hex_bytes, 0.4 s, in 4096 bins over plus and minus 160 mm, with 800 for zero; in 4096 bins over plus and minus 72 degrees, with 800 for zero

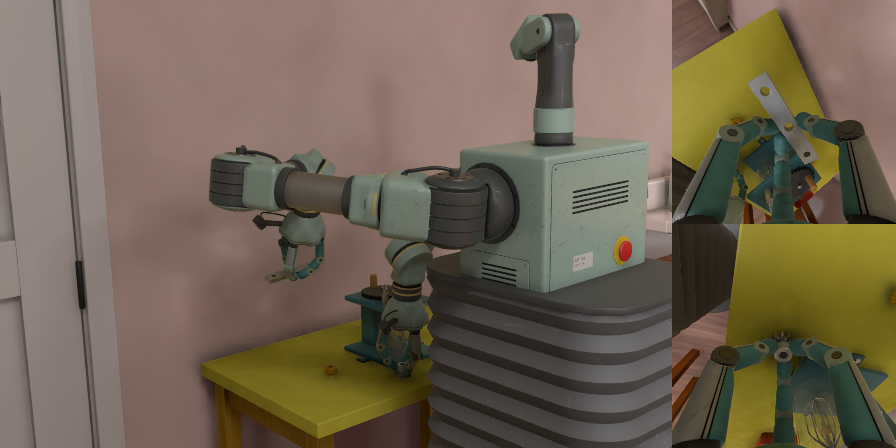R 120 635 1673, -5 99 11, -47 -12 87, 16, tips 0 -18 146, 13 8 146, -13 8 146. L -96 453 1744, -19 93 33, -59 -37 72, 17, tips 0 23 147, 10 -9 145, -10 -9 144. Base. Camera 661, -1 20 98, 100 3 0

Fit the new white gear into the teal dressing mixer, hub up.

7FE8144F47D580E7E1FEA800800800800800800800800800800800800800800800FBC800800800800800800800800800800800800
